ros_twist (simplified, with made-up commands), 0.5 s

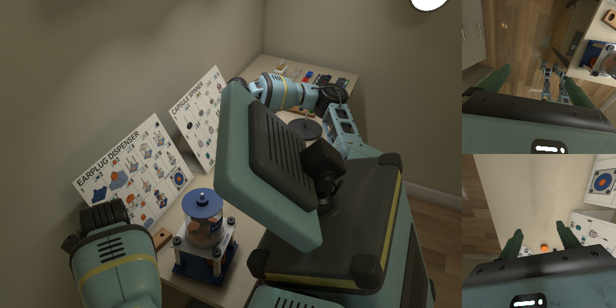R 469 -399 224, -1 0 -100, 97 23 -1, 68. L 398 291 356, 0 -1 -100, 0 -100 1, 110. Base. Camera 41 583 1048, 33 -70 -63, -91 -43 1

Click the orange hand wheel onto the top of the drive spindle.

right_twist: {linear: {x: 0.025, y: -0.217, z: -0.085}, angular: {x: 0.00, y: 0.01, z: 0.08}}
right_gripper: {position: 0.068}
left_twist: {linear: {x: 0.000, y: 0.000, z: 0.000}, angular: {x: 0.00, y: 0.00, z: 0.00}}
left_gripper: {position: 0.110}
cmd_vel: {linear: {x: 0.000, y: 0.000}, angular: {z: 0.000}}
